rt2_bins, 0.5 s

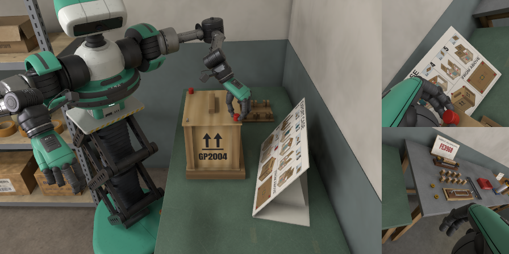R 486 -334 375, 0 0 -100, 100 0 0, 40, tips 15 19 124, 24 74 125, 6 74 125, -10 40 66, -21 40 59. L 487 274 282, 0 -1 -100, -97 -25 0, 14, tips 14 -28 124, 24 -59 125, 6 -55 125, -11 -43 56, -22 -42 51. Base. Camera 1110 -461 899, -64 52 -57, 66 75 -6

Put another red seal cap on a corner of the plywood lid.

0 128 128 128 128 128 128 150 128 128 128 128 128 128 128 128 128 128 128 128 128 128 128 128 128 127 128 128 128 255 128 131 129 128 126 128 128 127 128 128 128 128 128 128 128 128 128 128
